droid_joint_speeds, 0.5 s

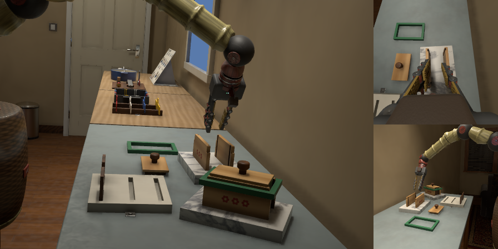R joints 13 53 4 64 33 73 -123, 771 -23 162, -4 55 -84, 100 10 1, 32. Torso joints 281. Camera 502 -1336 439, 13 97 -21, 99 -12 8

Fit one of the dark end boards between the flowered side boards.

[0.21, -0.50, 0.21, 0.60, -0.05, -0.21, -0.28, 0.76, 0.000]
